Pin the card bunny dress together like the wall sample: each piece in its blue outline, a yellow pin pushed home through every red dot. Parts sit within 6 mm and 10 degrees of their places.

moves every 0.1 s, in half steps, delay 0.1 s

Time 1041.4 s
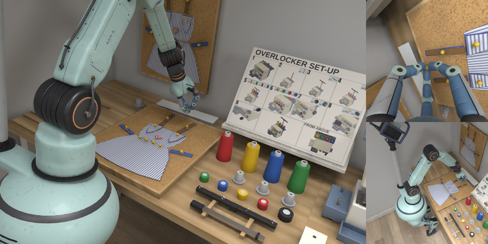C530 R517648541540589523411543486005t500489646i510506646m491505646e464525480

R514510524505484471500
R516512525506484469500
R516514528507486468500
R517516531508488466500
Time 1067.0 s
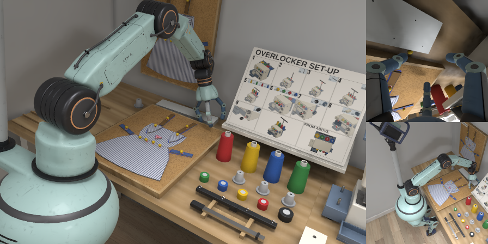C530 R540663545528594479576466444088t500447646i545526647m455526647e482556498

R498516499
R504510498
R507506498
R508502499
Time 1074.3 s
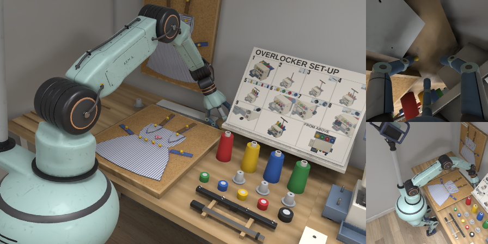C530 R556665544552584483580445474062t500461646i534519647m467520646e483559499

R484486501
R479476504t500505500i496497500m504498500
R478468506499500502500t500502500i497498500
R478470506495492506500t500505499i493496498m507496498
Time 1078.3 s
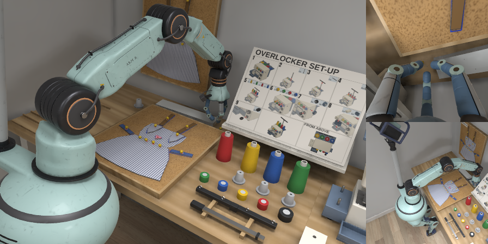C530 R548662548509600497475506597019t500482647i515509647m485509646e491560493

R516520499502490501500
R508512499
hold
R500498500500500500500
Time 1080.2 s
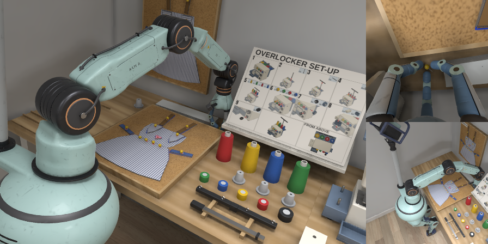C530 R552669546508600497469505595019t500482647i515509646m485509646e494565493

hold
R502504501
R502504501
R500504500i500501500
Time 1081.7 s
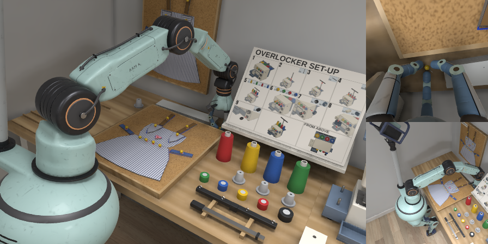C530 R552670546508600498469505595019t500483647i516509647m485509646e494565493

Rt500508497i490495495m509495495
R500502500m507496497
Rt500501500i498499500m502499500
hold
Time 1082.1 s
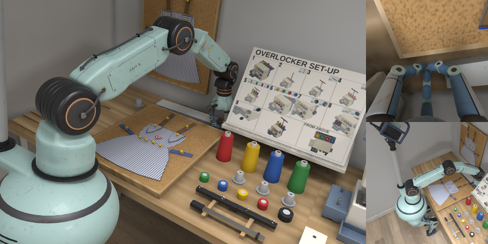C530 R552670546508600497469505595004t500490644i509505643m491505643e494565493

Ri498499500
R500502500
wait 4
R500500500
R500496500
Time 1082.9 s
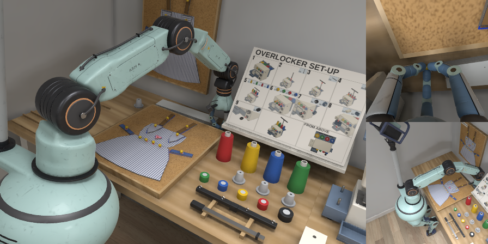C530 R552670546508600497469505595005t500489645i509505645m491505644e494565493

R500492500t500503499i497498499m503499499
R497486500i497499499
R492482504i497499499m503499499
R486480505t500503499i496498498m503498498
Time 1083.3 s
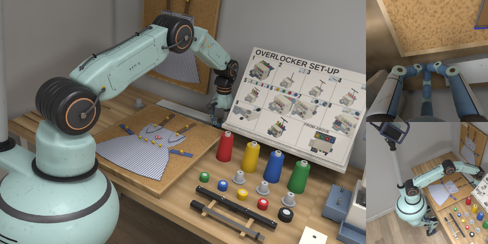C530 R552667547508600498469505595001t500491644i507504644m493504644e493563493

R484478505t500500503i500500503m499500503
Rm499500503
R497496500t500502501i499500502m500500502
R500500500t500505500i496498500m503498500
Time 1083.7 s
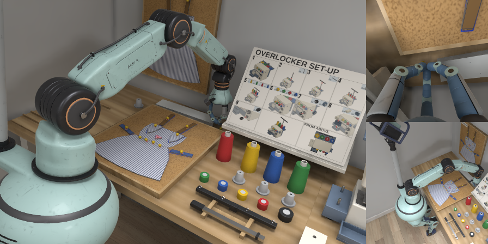C530 R549664547508600497469505595001t500492647i507504647m492504647e492561493

R500500500t500501500i500501500m500501500
Rt500490500i509505500m492505500
hold
hold
hold
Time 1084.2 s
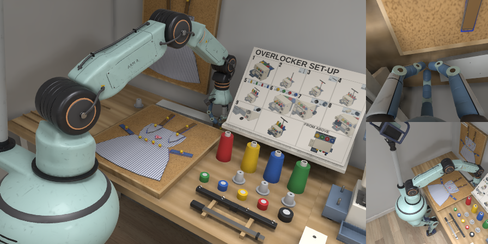C530 R549664547508600497469505595016t500484647i513508647m486508646e492561493

hold
hold
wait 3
R507510498500496500500t500502499i498498499m502499499
R512520494500494503500t500505498i493496497m506496497
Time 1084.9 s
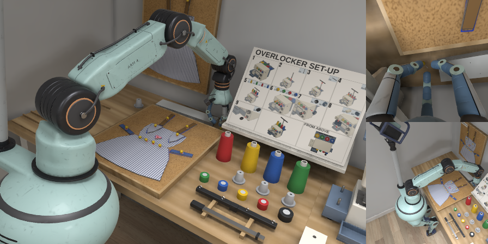C530 R550665547508600498468505595020t500482647i516509647m484509647e492561493

R512522494500492503500t500502499i497498499m502498499
R511518496502492501500t500504498i494497497m505497497
R507512498t500498501i503502501m498501502
hold
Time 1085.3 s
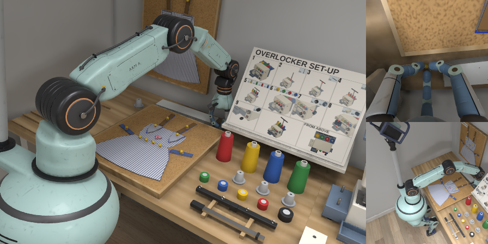C530 R552669546506600498464504593010t500486645i511506645m489506644e495564493

R501500498i504502502
hold
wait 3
R500502500
R500504500
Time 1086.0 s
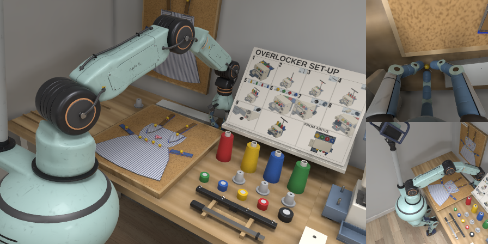C530 R552669546506600498464504593017t500484646i515508646m486508647e495564493

R500504500
R500504500
hold
R500502500
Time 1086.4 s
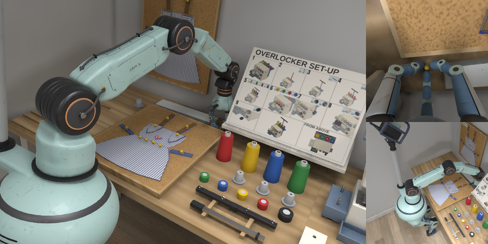C530 R552670546506600498464504593017t500484646i514508646m486508647e495565493

R500504500
hold
R500500500
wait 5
R502500501
Rt500505500i496498500m505498500
hold
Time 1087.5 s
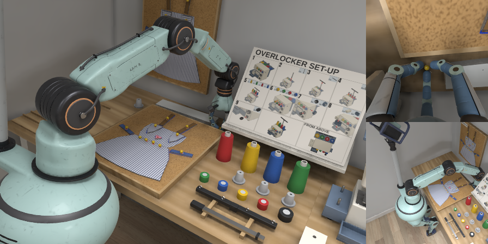C530 R552670546506600498464504593015t500484646i514508646m486508647e495565493

Ri496498500m505497500
Rt500505500i496498500m505497500
Rt500503500i496498500m501499499
Rt500502499i496498498m504497497
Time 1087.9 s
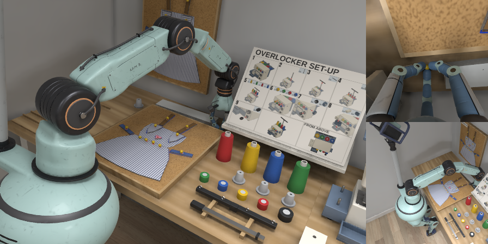C530 R552670546506600498464504593007t500489647i511506647m490506648e495565493

Rt500504497i494497496m506496495
Rt500503498i496497497m506497497
Ri497498498m504498498
hold
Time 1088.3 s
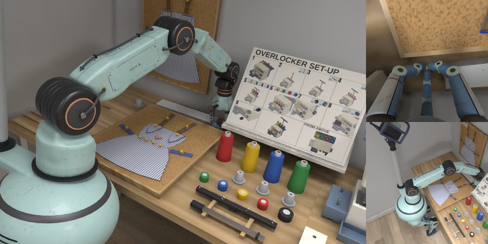C530 R552670546506600498464504593006t500489646i510506646m491505646e495565493

hold
Rt500503498i496498498m505498498
hold
R501498498
R500494500i496497497m505497497
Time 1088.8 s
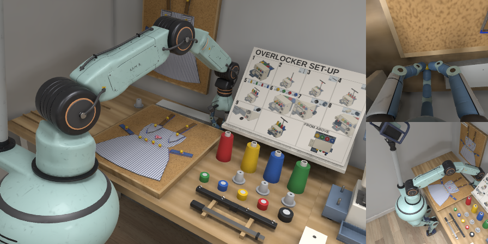C530 R552670546506600498464504593006t500489646i510506646m491505647e495565493

R500490500
R499490502
hold
hold
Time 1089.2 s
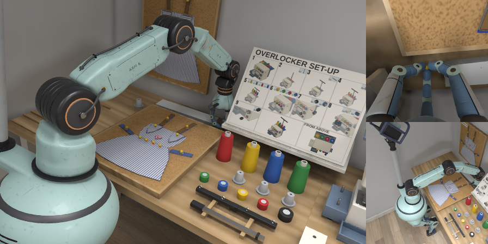C530 R552668546506600498464504593006t500489646i510505646m491505646e494564492

R500500500
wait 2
R491488498
R481476498
R475472496499494502500
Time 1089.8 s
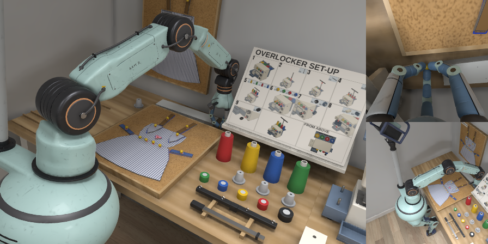C530 R550665546506600498464504593006t500489646i510505646m491505646e493561492

R469476491500488503500
R464484485499478504500
R459492478499468504500
R457496477501464506500
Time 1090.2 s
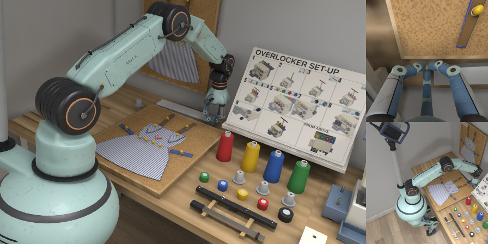C530 R543662543504600499449503586006t500489646i510505646m491505646e489553490

R458494475501466506500
R458494475499466504500
R460496477499468504500
R469496481499474504500
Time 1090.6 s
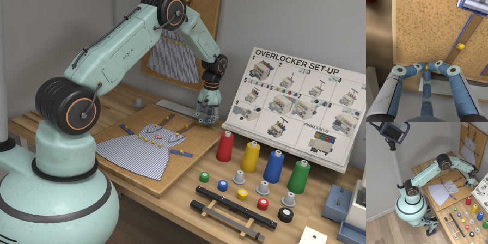C530 R533661537501600500429501570006t500489646i510505646m491505646e485545487

R478498486500480503500
R488498493
hold
hold
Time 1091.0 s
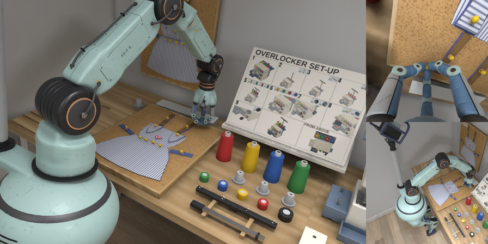C530 R530660536500600500423500563006t500489646i510505646m491505646e484543486

hold
R505506491
R507512485
R506508489
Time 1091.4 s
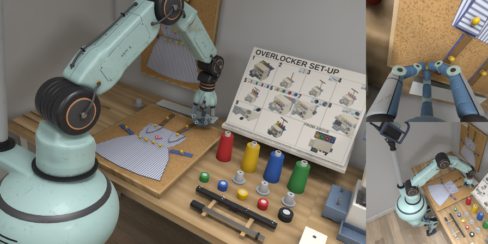C530 R531662534500600500423500564006t500489646i510505646m491505646e485543486

hold
R500500500
Rt500504498i496498498m504498498
hold
R500502500
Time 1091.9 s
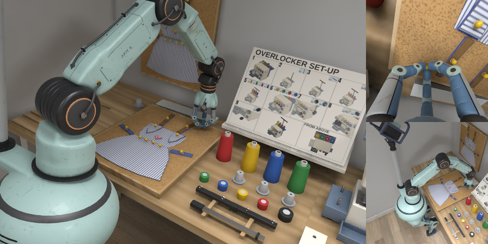C530 R531662533500600500423500564006t500489646i510505646m491505646e485543486

R500504500
hold
R500502500
R500502500
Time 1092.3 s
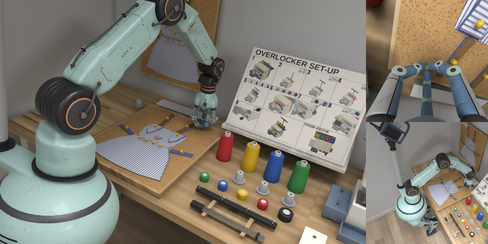C530 R531662533500600500423500564006t500489646i510505646m491505646e485543486

R500504500
hold
R500502500
R500502500
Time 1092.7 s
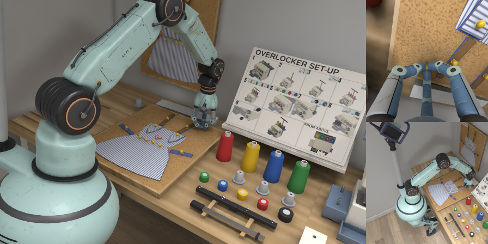C530 R531663533500600500423500564006t500489646i510505646m491505646e485544486

R500504500
hold
R500502500
R500502500
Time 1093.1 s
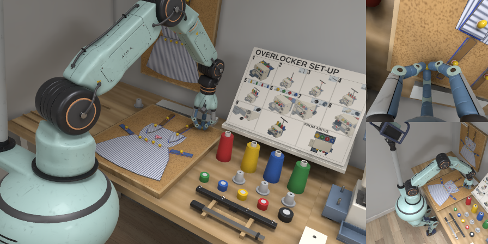C530 R531664533500600500423500564006t500489646i510505646m491505646e486544486

R500504500
hold
R500502500
R500502500
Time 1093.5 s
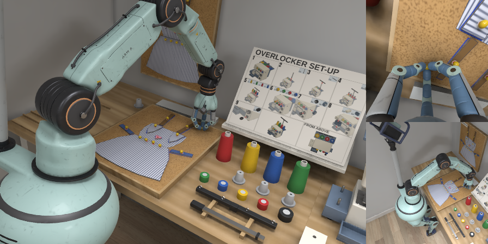C530 R531664533500600500423500564006t500489646i510505646m491505646e486544486

R500502500
R500502500
R500504500
R500500500
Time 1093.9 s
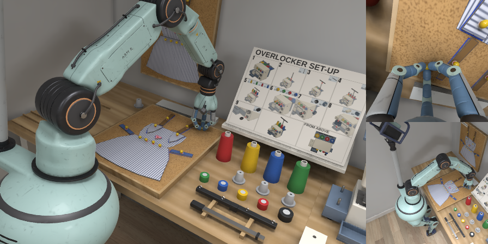C530 R531665533500600500423500564006t500489646i510505646m491505646e486544486

Rt500504498
hold
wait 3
Rt500503499i497498499
Rt500501499i499499499m501499499
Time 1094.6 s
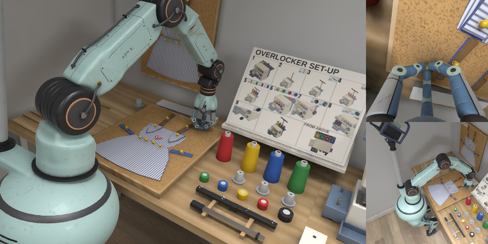C530 R531665533500600500423500564006t500489646i510505646m491505646e486544486

Rt500499500i501500500m499500500
Rt500497500i503502500m497502500
Rt500497500
R500500500
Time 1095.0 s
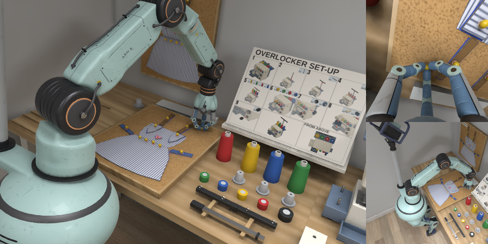C530 R531664533500600500423500564010t500487646i512506646m489506646e486544486

Rt500498500m497502500
hold
hold
Rt500499501i501501501
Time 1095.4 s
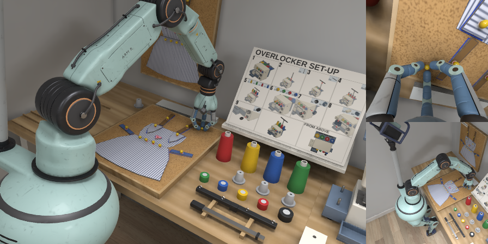C530 R531664533500600500423500564016t500484647i514508647m486508646e486544486

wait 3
R500500500500520500500
R500500500500542500500
R500500500500550500500
R500500500500548500500
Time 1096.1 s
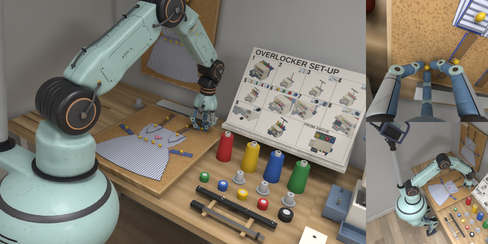C530 R531664533500600500437500578017t500484647i514508647m486508646e486544486

R500500500499530502500
hold
hold
hold
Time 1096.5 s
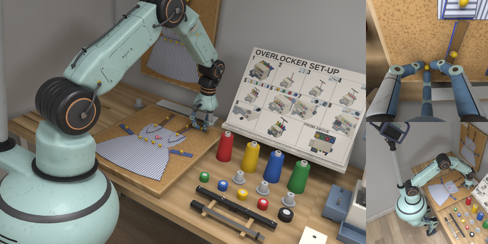C530 R531664533499600500452500588017t500484647i514508647m486508646e486545486

hold
hold
R500502500
hold
R500500500
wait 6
Rt500505500i495497500m504498501
hold
Rt500506500m504497500
R500502500t500506500i495497500m505497500
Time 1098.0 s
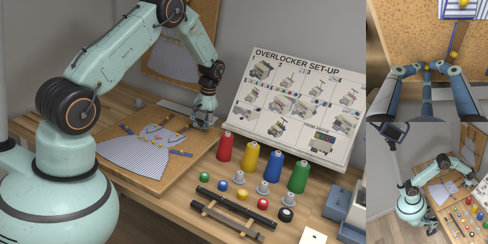C530 R531664533499600500452500588009t500488647i511506647m488507647e486545486

Rt500501499i498499499m502498499
Rt500504497i494496496m506496496
Rt500507495i490494493m510494493
hold
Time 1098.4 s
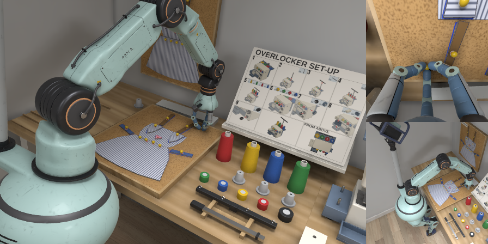C530 R531664533499600500452500588006t500489647i510505647m490506647e486545486

hold
Rm509495496
hold
hold
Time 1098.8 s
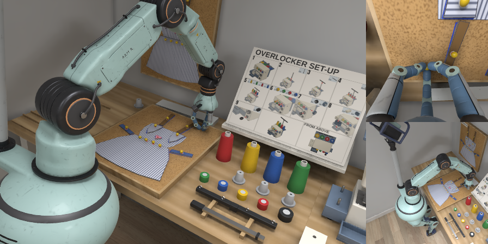C530 R531665533499600500452500588005t500490646i509505646m490506646e486545486

Rt500503499i495498498m504498498
Rt500501500i499500500m500500499
Rt500498500i502501500m498501500
Rt500497500i503502500m497502500
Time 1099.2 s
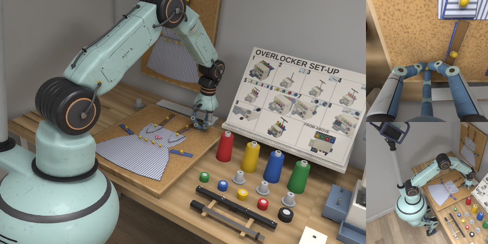C530 R531665533499600500452500588007t500489647i510505647m489506647e486545486

hold
Rm498501500
Rt500499500
R500500500
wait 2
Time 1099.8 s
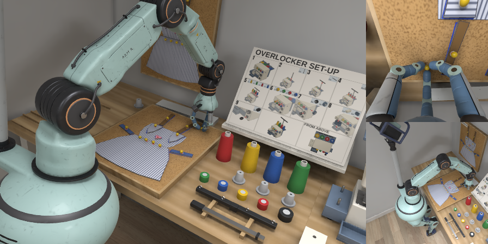C530 R531665533499600500452500588013t500486646i513507647m487507646e486545486

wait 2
R500500500501480498500
R500500500501464498500
R500500500500474500500
hold
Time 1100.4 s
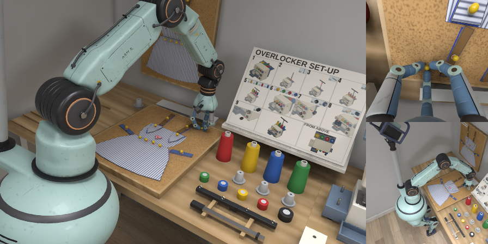C530 R531665533500600500438500578013t500486646i513507647m487508646e486544486

hold
Rt500505500i495497500m504498500
hold
Rt500505500m504498500
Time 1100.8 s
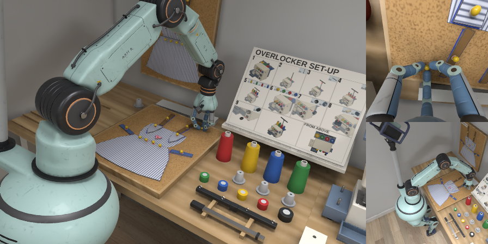C530 R531664533500600500437500578008t500489647i511506647m488507647e486544486

R500502500t500501499i498499499m502499499
Rt500504497i494497496m506497496
Rt500507496i490494494m510494494
hold
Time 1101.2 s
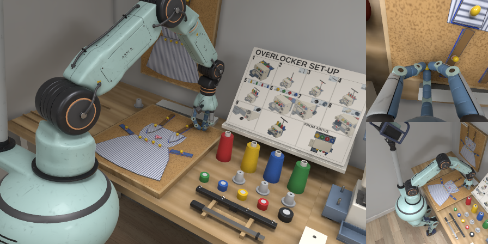C530 R531665533500600500438500578006t500490646i510505647m490506646e486545486

Ri491495495m508495496
hold
hold
R500498500
R500494500
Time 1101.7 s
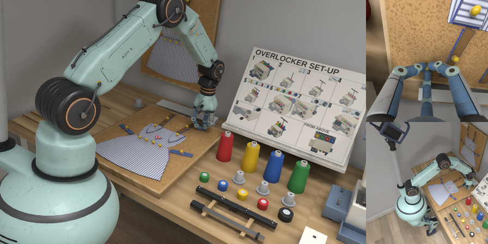C530 R531665533500600500438500578006t500490646i509505647m490506646e486544486

R499482504
R498472509
R497470510
R498474509
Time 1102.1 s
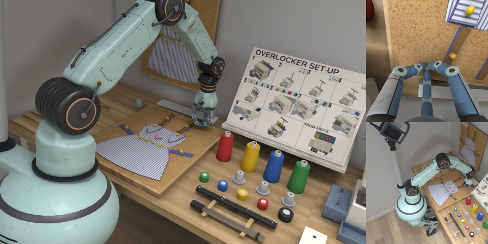C530 R531660535500600500438500578006t500490646i509505647m490506646e484542486

R499482504
hold
hold
hold
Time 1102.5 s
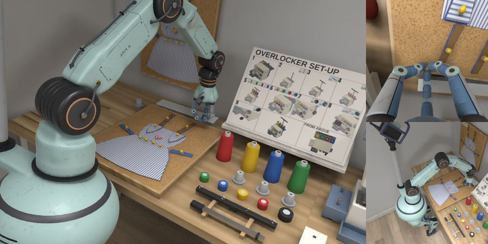C530 R531657536500600500438500578006t500490646i509505647m490506646e484541485

R500500503502490497500
R500498507505482491500
R497496510507476488500
R496496512507470485500
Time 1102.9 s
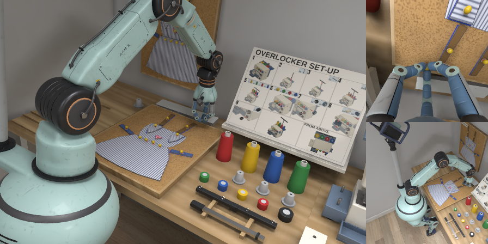C530 R531657537505600503429501570006t500490646i509505647m490506646e482539485

R499496512505468484500
R497496510505468484500
R499494512505468484500
R497494513503470482500
